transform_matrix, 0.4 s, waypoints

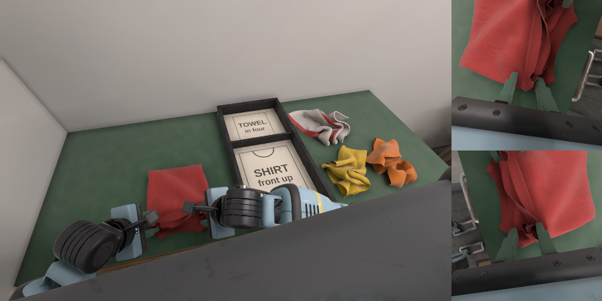R 354 -18 834, 39 36 -85, 92 -10 38, 33. L 368 122 835, 42 -32 -85, -90 1 -45, 33. Base. Head -15 52. Camera 131 -19 1398, 59 -16 -79, -26 -97 0
right matrix: -0.053 0.920 0.387 0.354 0.929 -0.096 0.357 -0.018 0.366 0.379 -0.850 0.834; gripper: 0.033
left matrix: -0.156 -0.895 0.417 0.368 -0.947 0.015 -0.321 0.122 0.281 -0.445 -0.850 0.835; gripper: 0.033
base: 0.000 0.000 0.000
head: -0.263 0.909

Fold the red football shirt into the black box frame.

right matrix: -0.046 0.929 0.368 0.345 0.930 -0.095 0.355 -0.020 0.365 0.359 -0.859 0.854; gripper: 0.043
left matrix: -0.147 -0.910 0.389 0.357 -0.944 0.011 -0.329 0.127 0.295 -0.415 -0.860 0.855; gripper: 0.044
